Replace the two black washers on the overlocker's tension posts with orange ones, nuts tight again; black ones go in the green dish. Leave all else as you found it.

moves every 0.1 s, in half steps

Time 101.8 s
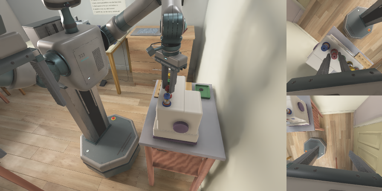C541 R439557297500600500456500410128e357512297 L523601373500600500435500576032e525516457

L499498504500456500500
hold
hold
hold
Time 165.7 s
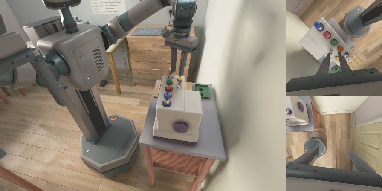C541 R439557296500600500456500410128e357512297 L537593392500600501432499573034e533522477

L523536483
L511542496
L502538502
L499528504
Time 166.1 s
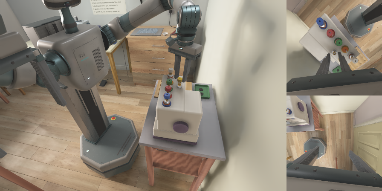C541 R439557297500600500456500410128e357512297 L540600390500600501432500573034e535526474

L498514502
L498506502
hold
hold
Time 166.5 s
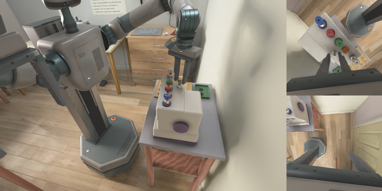C541 R439557297500600500456500410128e357512297 L540602389500600500432500573034e536527474

hold
L499514504
L499530504
L499538504
L500534502
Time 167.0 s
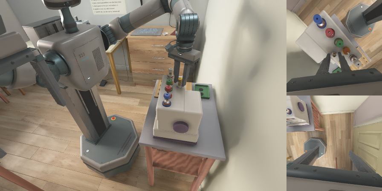C541 R439557297500600500456500410128e357512297 L540606389500600500432500573034e537529474

L500524502
L497516504
hold
hold
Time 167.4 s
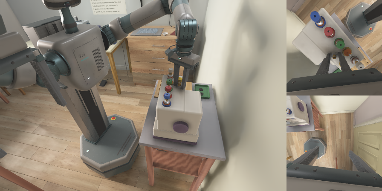C541 R439557297500600500456500410128e357512297 L539610390500600500432500573034e537531474

hold
L500498502500500500486
hold
hold
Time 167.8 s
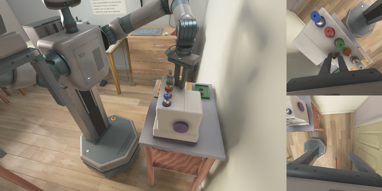C541 R439557297500600500456500410128e357512297 L540610389500600501432500573024e537531474

hold
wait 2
L500488502
L500476502
L497456504
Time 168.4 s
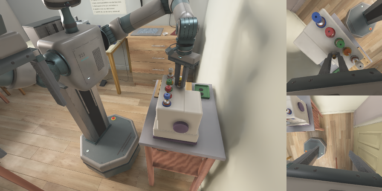C541 R439557297500600500456500410128e357512297 L540608389500600500432500573024e537530474

L497444504
L497434504
L497432504
L488442512
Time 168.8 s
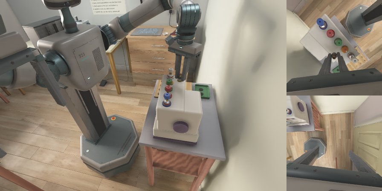C541 R439557297500600500456500410128e357512297 L539597390500600500432500573024e535525474

L477456521
L460474534
L451488545
L451506543
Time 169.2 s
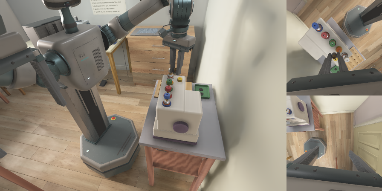C541 R439557297500600500456500410128e357512297 L533593395501600500432500573024e533521479

L460520536
L476528523
L488530510e505508505
L495526503
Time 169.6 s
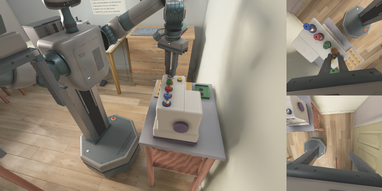C541 R439557297500600500456500410128e357512297 L529598398500600500432500573024e534522483

L497518504
L499512504
L499508504
hold
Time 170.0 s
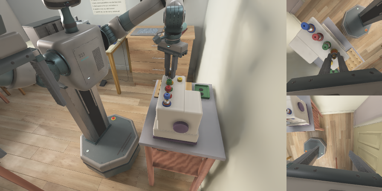C541 R439557297500600500456500410128e357512297 L529600398500600501432500573024e534523483

hold
hold
L500514502
L500530502
L499534504
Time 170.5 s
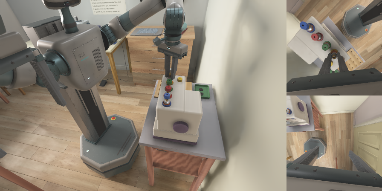C541 R439557297500600500456500410128e357512297 L529603398500600501432500573024e535524482

L497526504
L497516504
L498512502498500500510
L500506502
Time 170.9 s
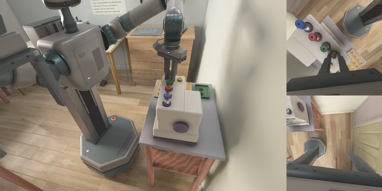C541 R439557297500600500456500410128e357512297 L529607398500600500432500573034e536526482

hold
hold
hold
L497490504
